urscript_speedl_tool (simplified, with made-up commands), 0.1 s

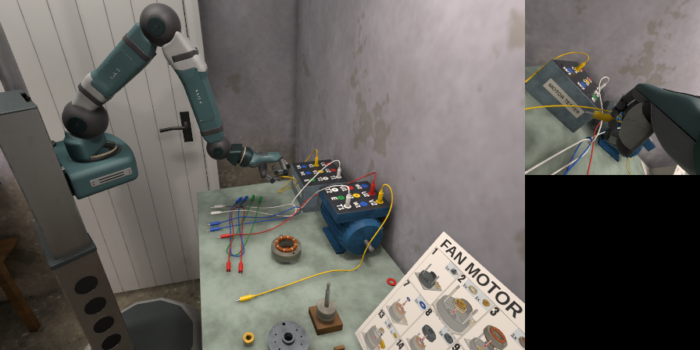R 49 514 883, 47 88 -6, 88 -45 17, 0, tips 16 38 105, 19 52 108, 6 45 62. Base. Camera 657, -2 49 87, 100 3 0

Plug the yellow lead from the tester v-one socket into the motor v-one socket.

speedl(in_tool([-0.121, 0.136, 0.014, -0.10, -0.47, -0.51]), a=5)
rq_move(255)
set_thumb([0.000, 0.000, 0.000])
set_index([0.000, 0.000, 0.000])
set_middle([0.000, 0.000, 0.000])
set_base([0.000, 0.000, 0.00])
